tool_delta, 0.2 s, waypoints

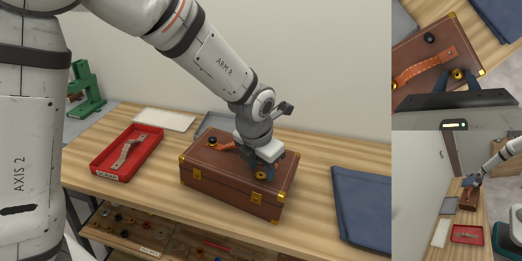R 159 421 452, 26 95 18, 59 -1 -81, 42. Camera 1355, -1 56 83, 100 1 0

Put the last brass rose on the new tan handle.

R498500507
